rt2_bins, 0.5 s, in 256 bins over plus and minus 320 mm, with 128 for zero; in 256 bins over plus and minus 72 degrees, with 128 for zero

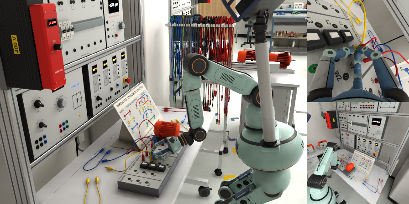R 424 318 77, 78 52 -35, 60 -78 19, 4, tips 0 -19 145, 9 1 148, -3 1 146. Base. Camera -65 1580 881, 33 -87 -36, -94 -34 -3

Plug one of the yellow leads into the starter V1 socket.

0 128 128 125 128 128 128 250 128 128 128 128 128 128 128 128 128 128 128 128
